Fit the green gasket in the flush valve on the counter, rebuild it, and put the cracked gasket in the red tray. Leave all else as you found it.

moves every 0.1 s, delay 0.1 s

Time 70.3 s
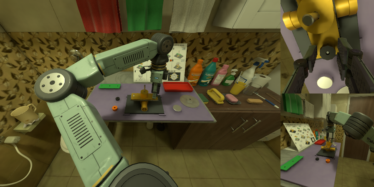C541 R521584348500600500546500589034e444548306

R500500500501556501500e501507505
R500500500501557501500e500499500
R500500500500557500500e500500500
R500500500500556500500e500499499
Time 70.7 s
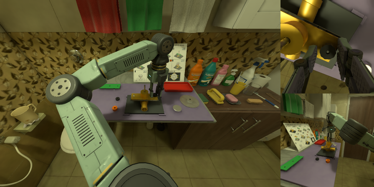C541 R521584348500600500597500524034e444549307

R500500500500557500500e501503502
R500500500500556500500e500502501
R500500500500557500500e500500500
R500500500501556500500e500500500
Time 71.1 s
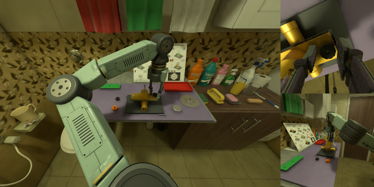C541 R521584348500600500581500441034e445550307

R500500500501556500500e500498499
R500500500500556500500e500502501
R500500500500557500500e500500500
R500500501500557500500e500500500
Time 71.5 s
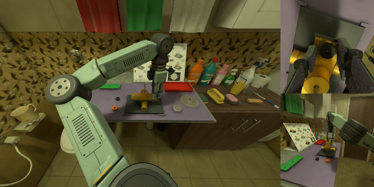C541 R521584348500600500507500400034e444550307

R500500500500556501500e501498500
R500500500500557500500e500498499
R500500500500557500500e500500500
R500500500501557500500e500499499
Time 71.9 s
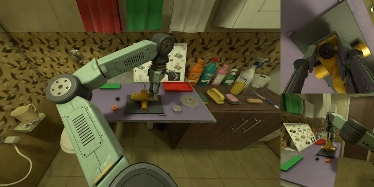C541 R521584348500600500429500429034e445550307

R500500500501556500500e500501500
R500500500500557500500e500499500
R500500500500557500500e501498500
R500500500500557500500e500500500
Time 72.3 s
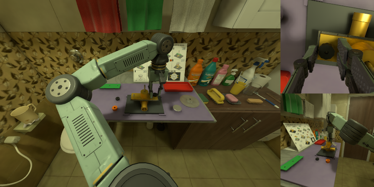C541 R521584348500600500400500508034e444549307

R500500500500556501500
R500500500501553501500
R500500500500534500500
hold
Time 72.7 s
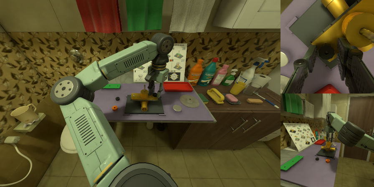C541 R521584348500600500436500577034e445555310

R500500500500501500500
hold
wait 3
R501501500
hold
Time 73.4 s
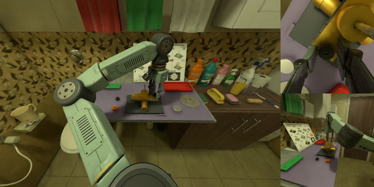C541 R521584348500600500439500579034e445555310

hold
hold
R500500499500488500476
R500500499500474500500e498487493
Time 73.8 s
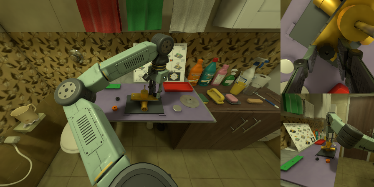C541 R521584348500600500433500574034e445554310

R500500500500461500500
R500500500500450500500
R500499500500444500500
R500499500500443499500e500475485
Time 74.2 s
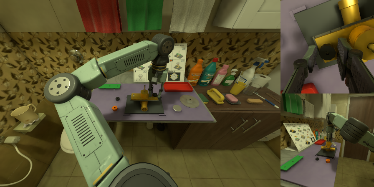C541 R521584348499600500401499513031e445546305

R500500500500444499500e500485491
R499500500500445500500e501493496
R499500500500444500500e500499499
R499500500500443500500e499504502
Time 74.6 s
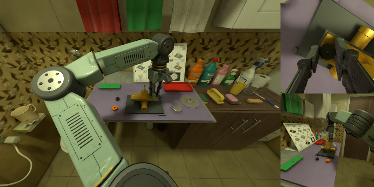C541 R521584348500600500426500433025e445541303

R499500500500444499500e500500500
R499500500500444499500e500501500
R499500500500444500500e501498499
R499500500500444500500e500499499
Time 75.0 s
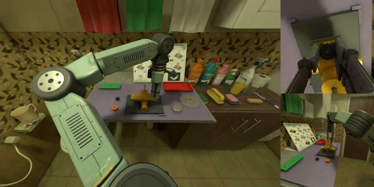C541 R521584348500600500501500400025e445541302

R499500500500443500500e500503502
R499500500500443500500e500499500
R499500500500443500500e500500500
R499500500500443499500e499504501
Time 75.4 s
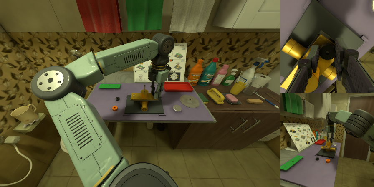C541 R521584348500600500577500436025e445541303

R499500500500444499500e499500499
R499500500500443499500e500500500
R499500500499444500500e500498499
R500500500499443499500e500499499
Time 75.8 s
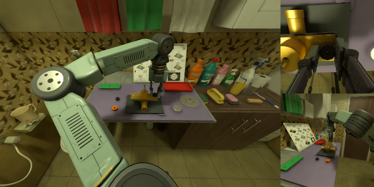C541 R521584348500600500599500516025e445541302

R500500500500443499500e499504501
R500500500500444500500e499500499
R500500500500443500500e499500500
R500500500500443500500e500498499
